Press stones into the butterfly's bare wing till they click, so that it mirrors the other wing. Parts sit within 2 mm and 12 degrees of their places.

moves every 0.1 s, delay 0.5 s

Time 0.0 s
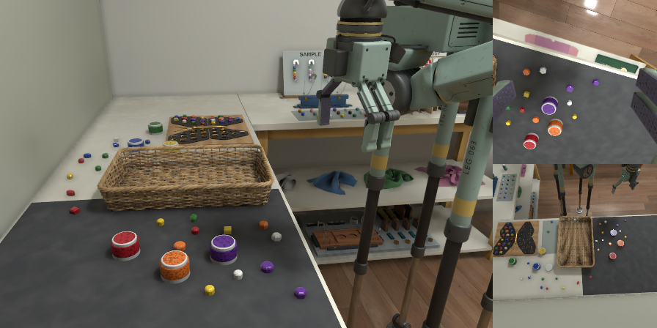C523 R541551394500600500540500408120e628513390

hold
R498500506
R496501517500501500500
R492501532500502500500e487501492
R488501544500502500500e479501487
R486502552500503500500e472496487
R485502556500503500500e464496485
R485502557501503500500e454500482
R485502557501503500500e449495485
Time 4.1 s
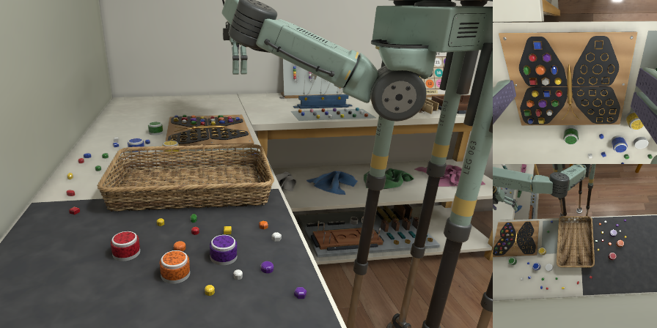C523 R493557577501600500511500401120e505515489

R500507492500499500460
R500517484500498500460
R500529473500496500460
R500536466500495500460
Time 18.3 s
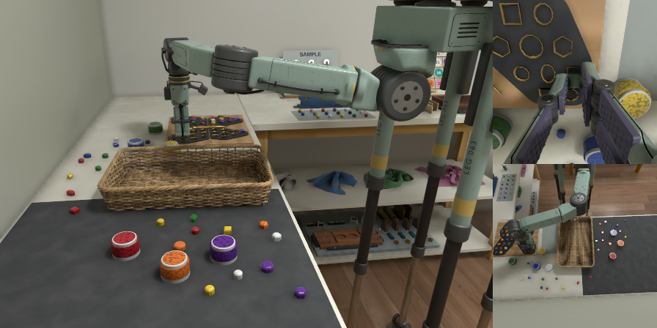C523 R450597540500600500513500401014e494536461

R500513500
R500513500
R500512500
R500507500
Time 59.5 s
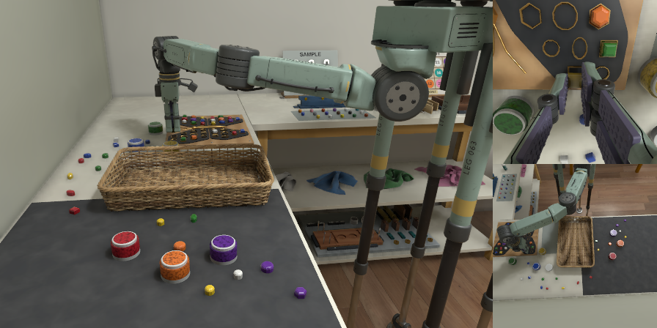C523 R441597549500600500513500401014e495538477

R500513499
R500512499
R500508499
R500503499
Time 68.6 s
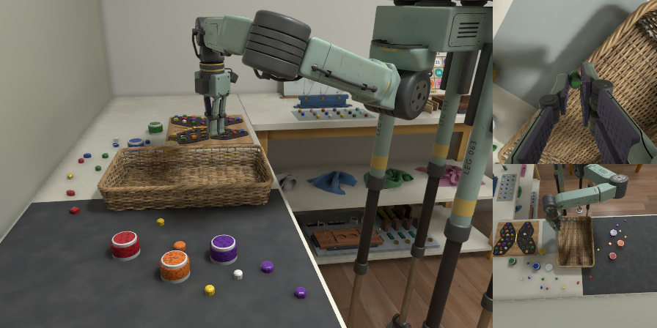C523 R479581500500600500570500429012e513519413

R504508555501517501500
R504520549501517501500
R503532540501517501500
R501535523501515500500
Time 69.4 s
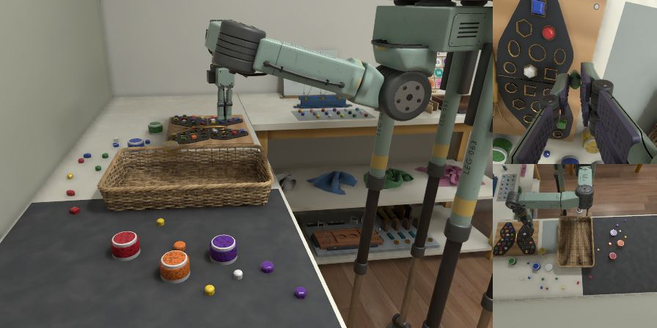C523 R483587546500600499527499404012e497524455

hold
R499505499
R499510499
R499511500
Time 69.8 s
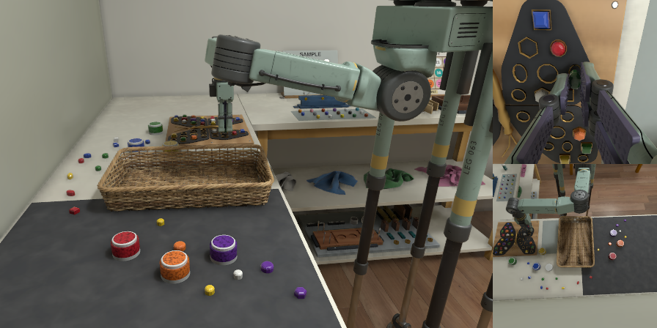C523 R484597550500600500513500401012e495531460

R500509500
R500511500
R500513500
R500512500
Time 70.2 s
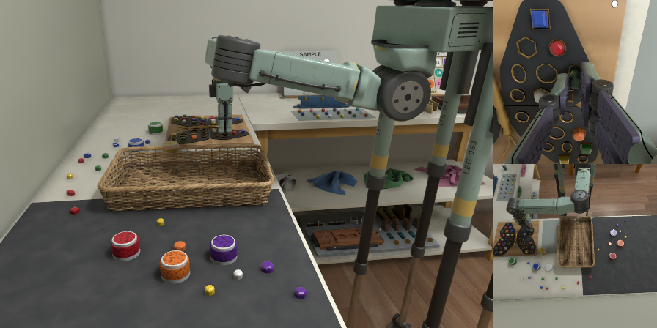C523 R484598550500600500513500401012e495531460

R500511499499500500500
R500507499
R500502499
hold
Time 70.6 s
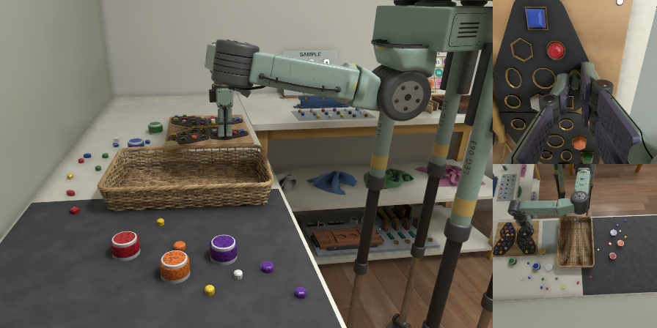C523 R483601550500600501513501401012e495534460

R500501499
hold
hold
R500501499500500500510
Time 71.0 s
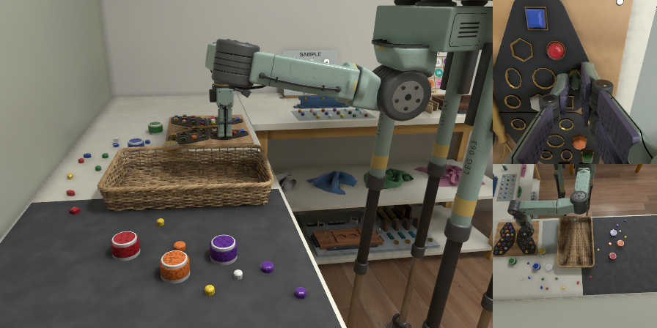C523 R483601550500600500513500401012e495533461

R500501499500500500506
hold
hold
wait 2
R500489500
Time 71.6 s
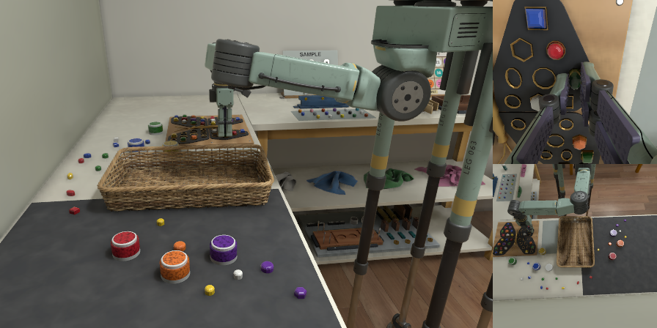C523 R483601550500600500513500401013e495533460

R499476498500499500508
R497462490500498500500
R495456478500497500500
R492463463500497500500
R490476451500497500500
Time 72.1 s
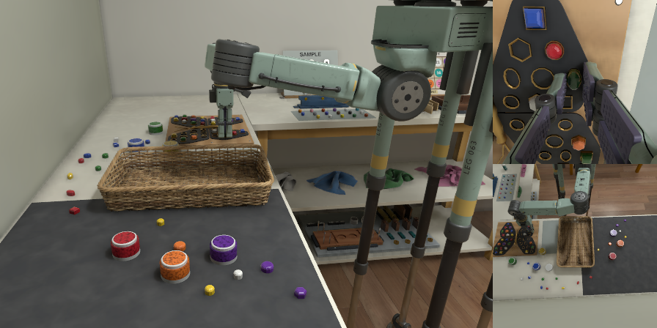C523 R483602550500600500513500401018e495533460

R488489443500497500500
R488496441499497499500
R488500442499497499500
R487500441499497499500
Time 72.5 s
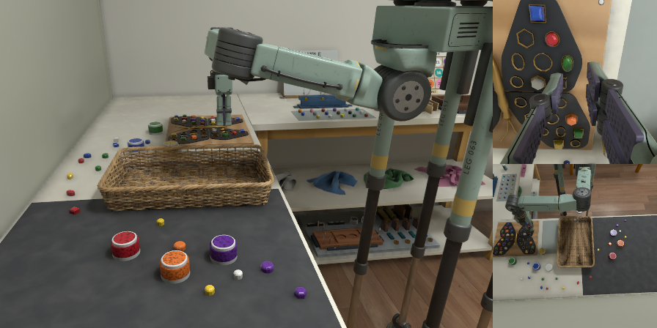C523 R482586544500600500516500401026e497525452

R487500441500497500500
R487500442500497500500
R487500442499497500500
R488500442499497500500
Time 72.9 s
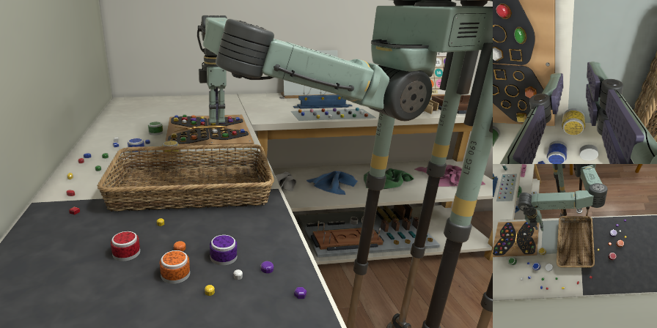C523 R477581521500600500520500402026e502523431

R488501441499497500500
R488501441500497500500
R487500442500497499500
R487500442499497500500
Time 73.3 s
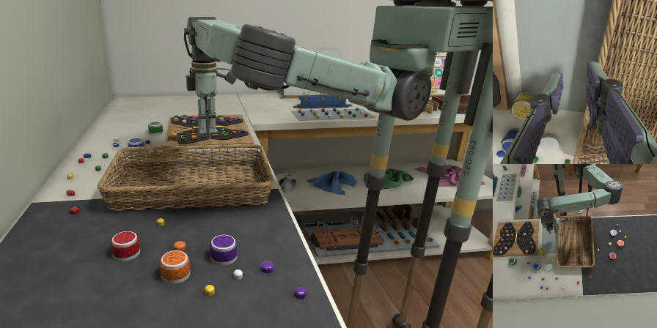C523 R472581497500600501525501403026e511525412

R487500442499497500500
R488500442499497500500
R488500441500497500500
R488500442500497500500
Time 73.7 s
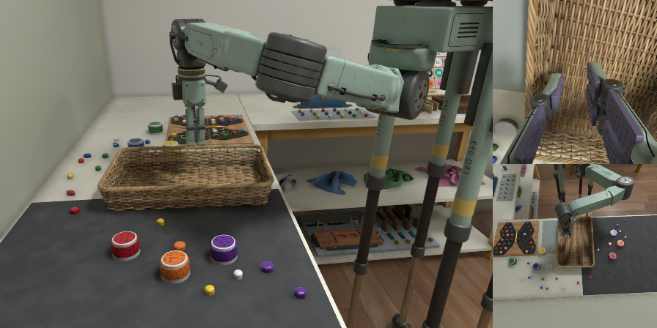C523 R467581472500600501529501404026e522527398

R488500442499497500500
R488501445499497500500
R491508461499497500500
R495514477
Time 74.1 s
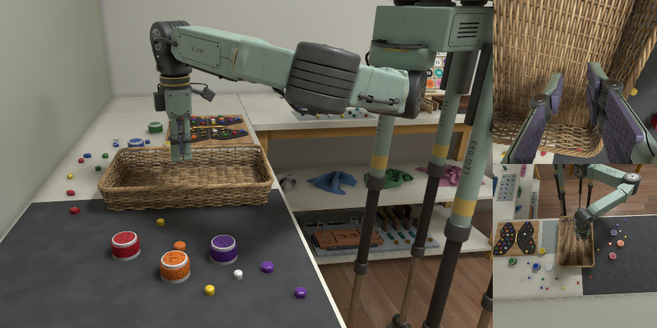C523 R462581448500600500533500405026e532529389

R498512491
hold
R500500501500499501500
hold
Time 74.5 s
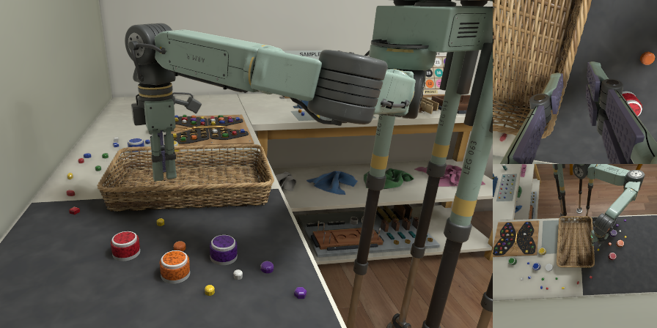C523 R457582425500600500537500407026e537531385

R500500500500500500500
hold
hold
R500506500500502500500
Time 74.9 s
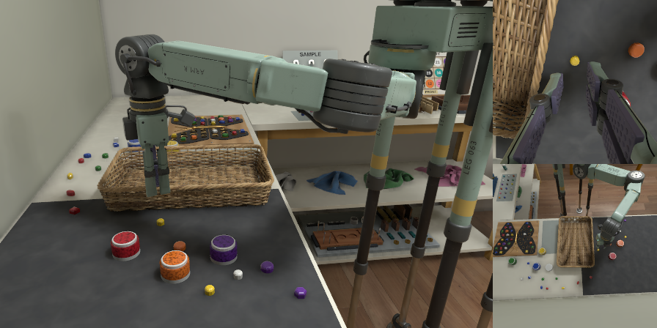C523 R456585421500600500538500407026e538532384

R500513500500505500500
R500521500500507500500
R500525500500507500500
R500530500500507500500
R501532500500506500500
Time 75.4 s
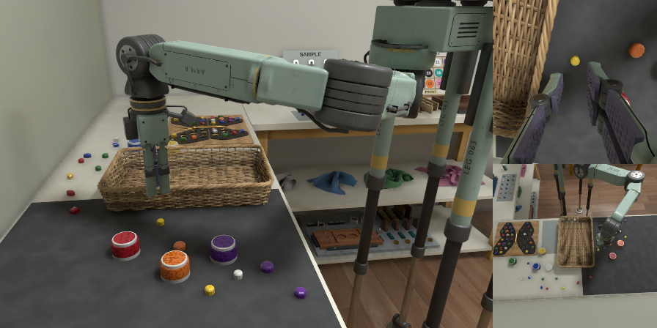C523 R456586421500600500537500407026e538533384

R501526500500504500500
R500516500
R500508500
R500504500
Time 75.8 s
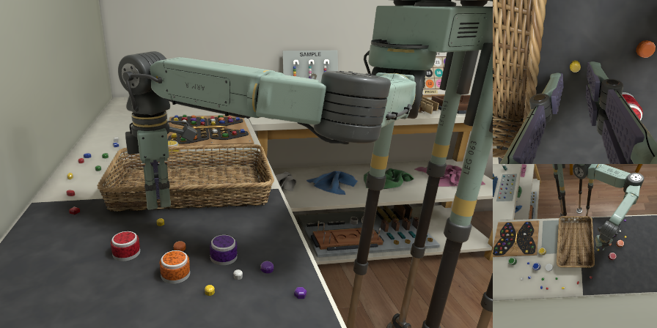C523 R456594421500600500529500404026e538536383

hold
hold
R500500500500500500474
hold
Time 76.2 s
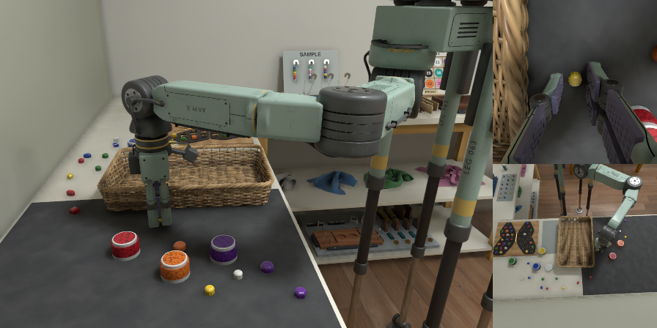C523 R456604421500600500524500403026e538541383

hold
hold
hold
hold
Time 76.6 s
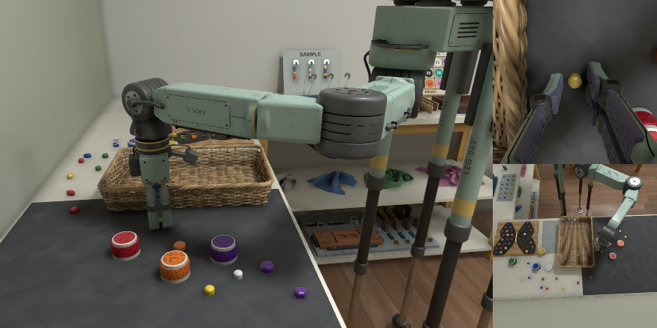C523 R456604421500600500524500403026e538542383

hold
hold
R500481500
R500461500
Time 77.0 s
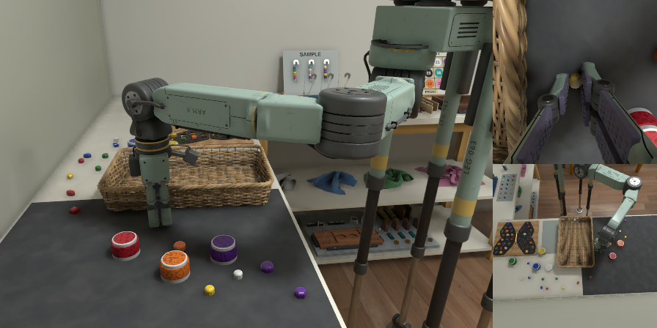C523 R456604421500600500524500403013e538542383

R500453500
R500457503
R501466517
R504475533500501500500
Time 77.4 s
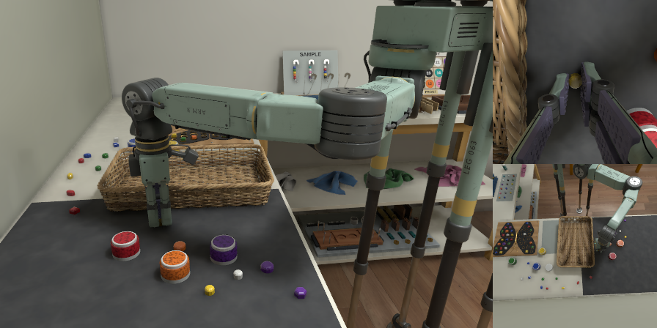C523 R456602421500600500524500403013e538541383

R506487548
R506496554500502500500
R506500556
R507501558
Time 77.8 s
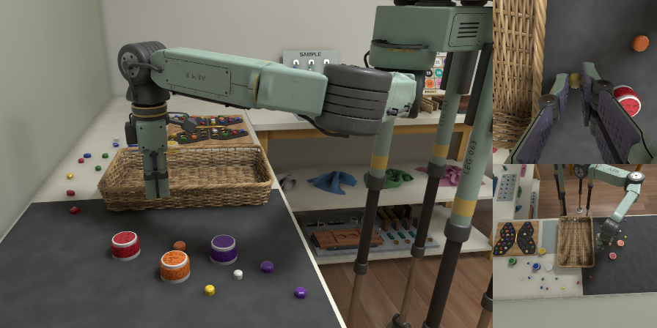C523 R456585423500600500524500403013e537532385

R507500559500501500500
R507500559
R506500556501501500500
R507501558501502500500
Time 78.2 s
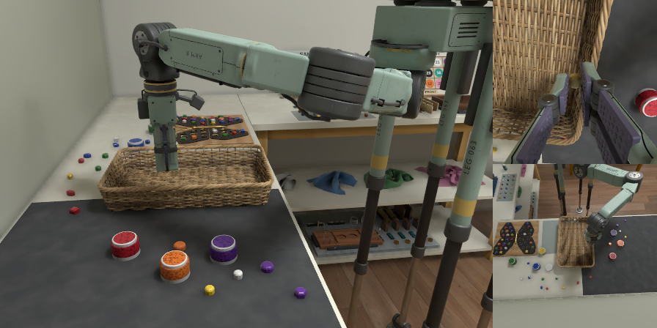C523 R458581442500600500522500403013e533529388

R507500557
R506500557
R506500558501501500500
R506500557
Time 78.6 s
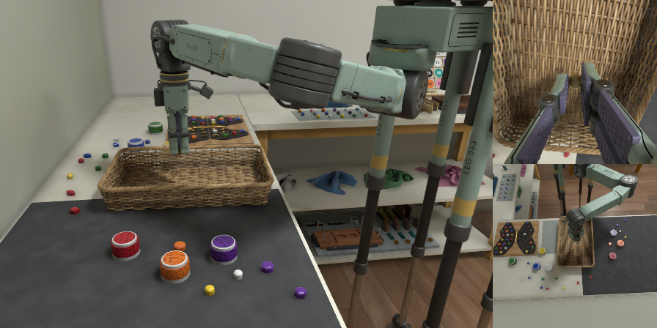C523 R462581469500600499521500402013e520527400

R507500557500501500500
R507500558500502500500
R507500558
R507500558
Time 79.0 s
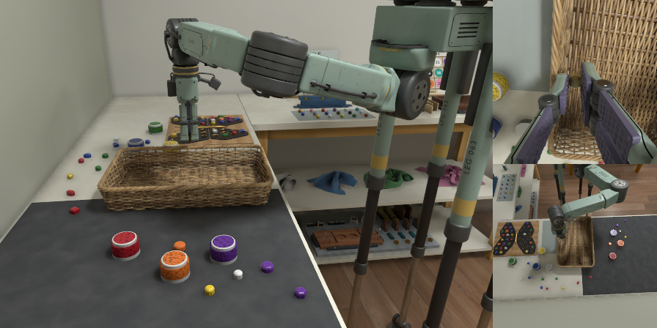C523 R464582492500600500519500402013e509526414

R507500557501501501500
R506500557
R506499558501502500500
R506500557
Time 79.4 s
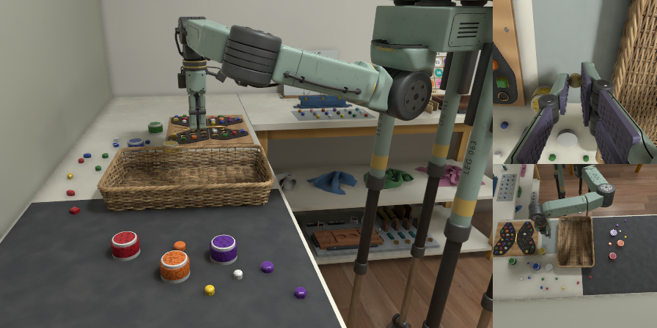C523 R467582513500600499517499401013e503525428

R507504557
R507509556500501501500
R505521548
R504533538501501501500
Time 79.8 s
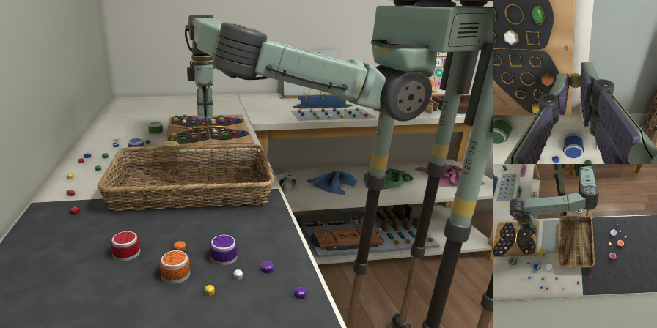C523 R470581537500600500516500401013e497525448

R502535522501501501500
R501530509
R499517501501501500500
hold
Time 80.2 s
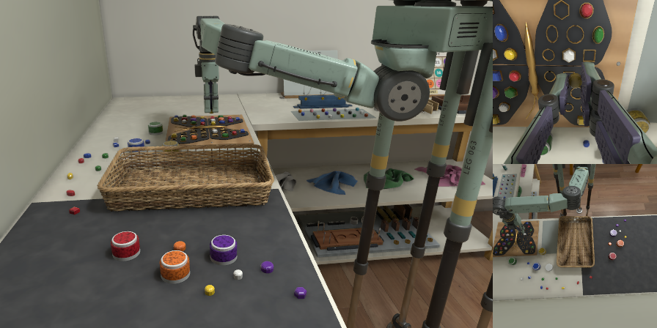C523 R473584560501600499514499401013e497527471

hold
hold
R500505500
R500510500
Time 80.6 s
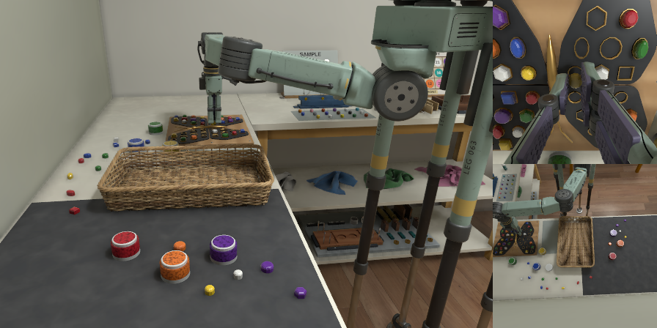C523 R474597568500600500513500401013e497535481

R500511500
R500509500
R500510500
R500513500
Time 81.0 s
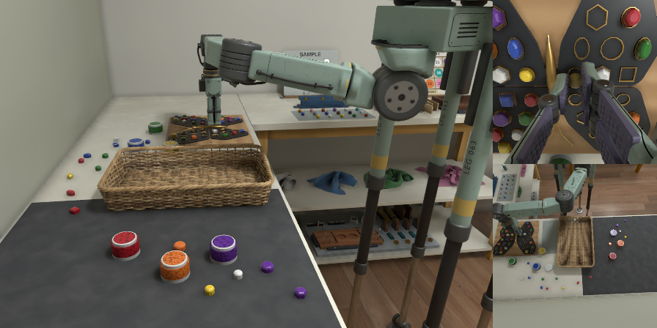C523 R473597568500600500512500401013e497535481

R501513499
R500512499
R500507499
R501503500
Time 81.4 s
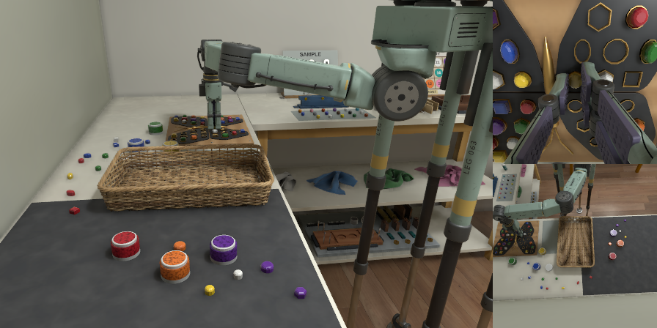C523 R473601568500600500513500401013e496537481

R501502500
hold
hold
R501502500500500500510
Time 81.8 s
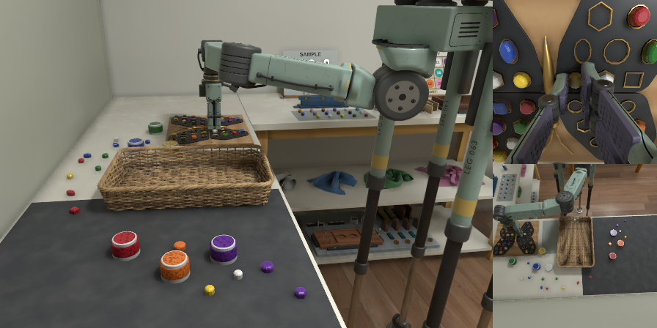C523 R473601568500600501513501401013e496537481

R501502500499500500506
hold
hold
R500500499
hold
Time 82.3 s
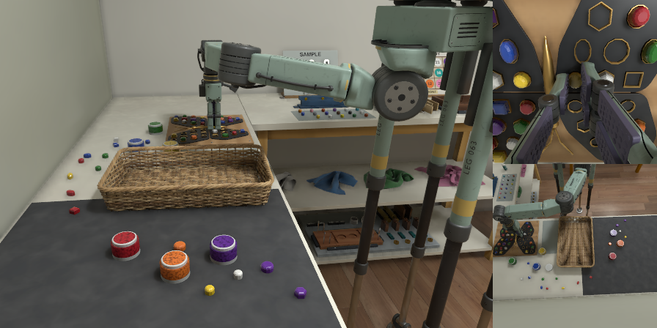C523 R473601568500600500513500401014e496537481

hold
hold
R500489500501499500500
R500476498501498500514
R502461489500497500500
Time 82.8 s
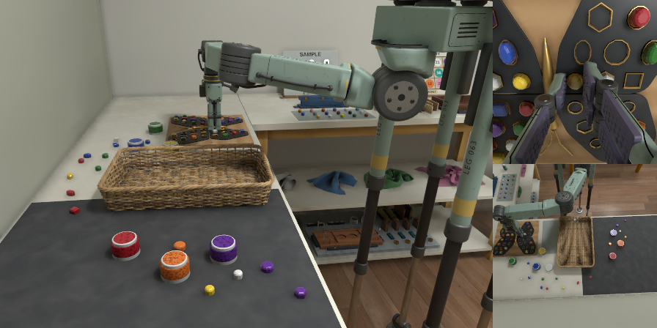C523 R473602568500600499513500401019e497537481

R505456478499497500500
R507463463500496500500
R509476451500496499500
R510489444500496499500e501486443
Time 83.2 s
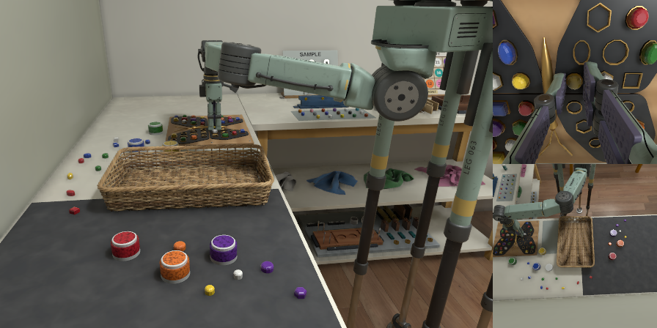C523 R473599568500600500514500401019e497535480

R512496442500496499500
R512499441499495499500
R512500440499495499500
R512501440499496499500
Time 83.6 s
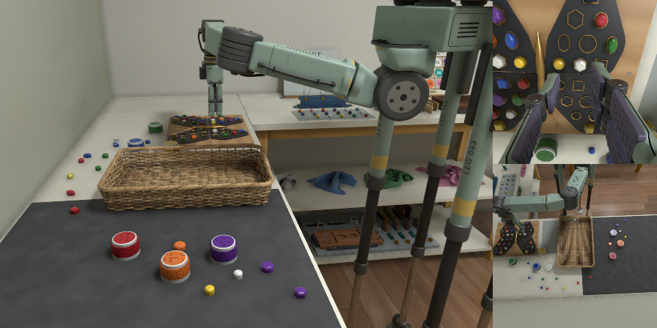C523 R476583557499600500519500402033e496526466

R512501439500496499500
R512501440500496499500
R512501439499495499500
R513501440499495499500
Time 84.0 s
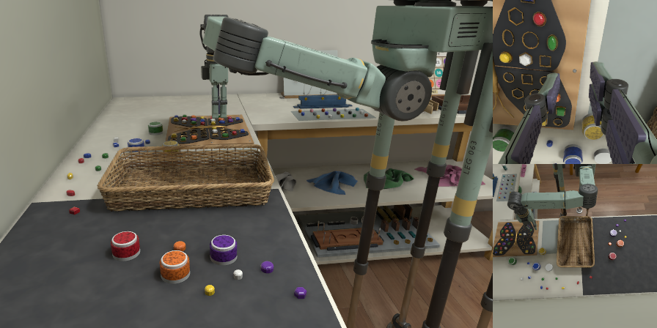C523 R480581536499600501524501403033e498523447

R513500440499495499500
R512500440500496499500
R512501440500496500500
R512501441499496500500
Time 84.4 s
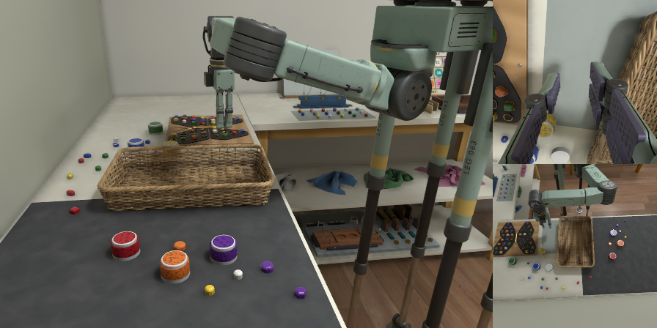C523 R485581509499600501530501405033e508522418

R512500440499496499500
R511500442500496499500
R511501441500495499500
R512500441499495500500
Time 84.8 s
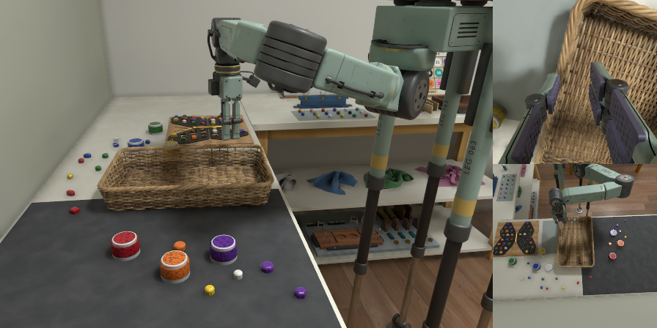C523 R489581487500600500536501407033e520523402

R512500441499496500500
R512500441499496500500
R512500442500496499500
R512500440499495499500
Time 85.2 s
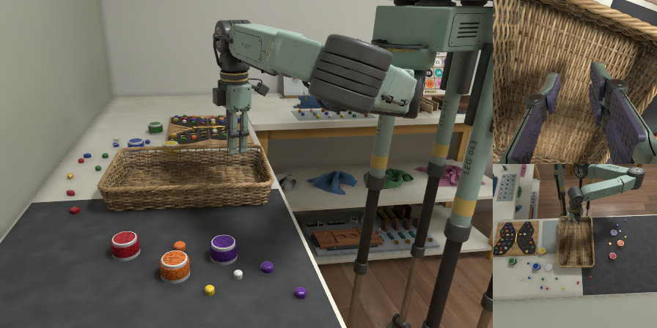C523 R495581460500600501542501409033e545527381

R512501441499496500500
R511501442499496500500
R511501442500496500500e541496501
R511503442499495499500e539488503
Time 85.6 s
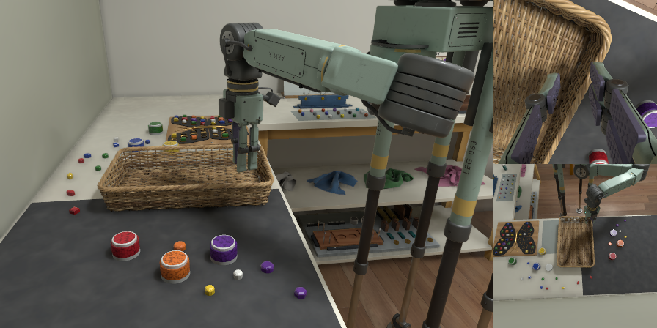C523 R500581436499600500547501412033e568532373

R511507444499495500500e532493504
R510520451499496500500
R508533459500496500500
R504536476500497500500
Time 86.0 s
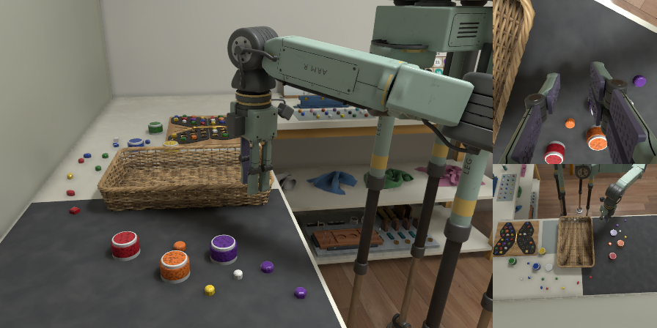C523 R504582414500600500552501415033e582536371

R502530490499497500500
R500517499
hold
hold
